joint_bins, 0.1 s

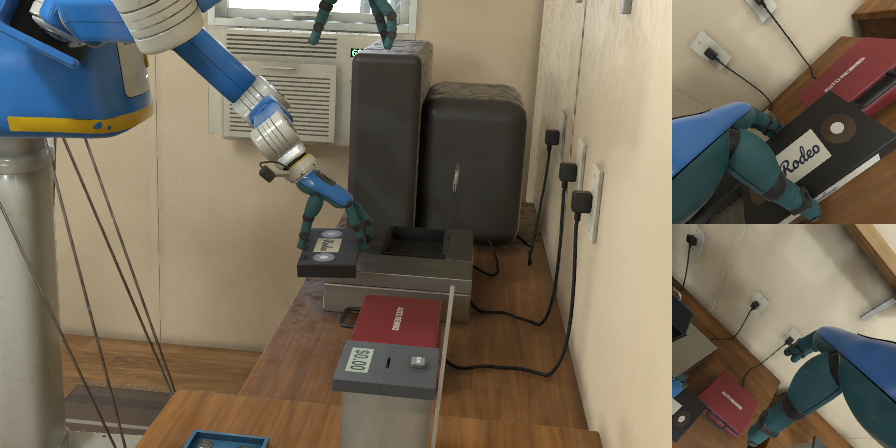R joints 67 68 -33 119 -110 98 -123, 531 -212 531, 0 0 -100, 100 0 0, 96, tips 15 -12 123, 21 106 124, 4 106 125. L joints 46 17 -70 96 9 -83 80, 506 -85 153, 5 0 -100, -100 4 -5, 96, tips 15 12 123, 21 -104 125, 4 -102 125. Torso joints 694. Base. Camera 612 -1689 630, -6 96 -26, 100 7 3

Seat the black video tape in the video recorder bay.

127 128 128 128 128 128 128 255 128 128 128 128 128 128 128 128 128 127 138 130 129 129 137 124 224 128 128 128 128 128 128 128 128 128 128 128 128 128
